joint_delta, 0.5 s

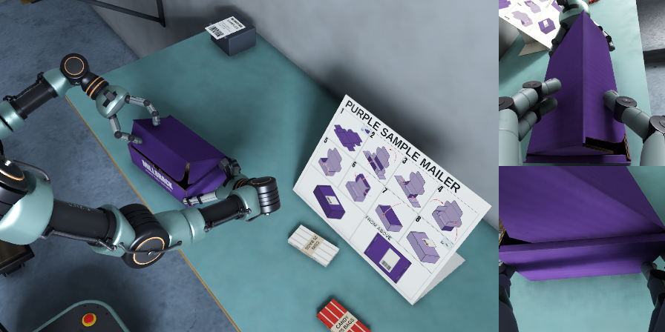R joints 31 7 46 61 -90 -16, 544 -114 48, -6 83 -56, 100 7 0, 126, tips 0 -81 142, 12 87 140, -12 74 146. L joints 1 5 102 61 -80 -6, 485 69 144, 28 -82 -50, -91 -7 -40, 48, tips 0 32 144, 12 -30 145, -12 -35 146. Torso joints 851. Base. Camera 63 -839 1150, 42 49 -77, 76 -65 0

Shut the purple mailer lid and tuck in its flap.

R502499497499497496500t500505502i500482508m500503499 L436492499537626288497t500500501i500501501m500505500 B500500500
